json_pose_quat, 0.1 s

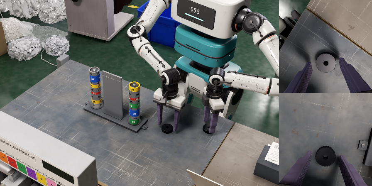R 432 114 35, 0 0 -100, 23 -97 0, 66. L 302 245 34, 0 0 -100, 57 82 0, 66. Base. Camera 1425 889 1187, -57 -54 -62, -69 72 1
{"right": {"position": [0.432, 0.114, 0.035], "rotation": [0.000, -0.993, -0.117, 0.000], "gripper": 0.066}, "left": {"position": [0.302, 0.245, 0.034], "rotation": [0.002, 0.297, 0.955, -0.001], "gripper": 0.066}, "base": [0.000, 0.000, 0.000]}

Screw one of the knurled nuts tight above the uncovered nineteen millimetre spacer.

{"right": {"position": [0.433, 0.114, 0.023], "rotation": [0.001, -0.993, -0.116, 0.000]}, "left": {"rotation": [0.002, 0.298, 0.955, -0.001]}, "base": [0.000, 0.000, -0.001]}
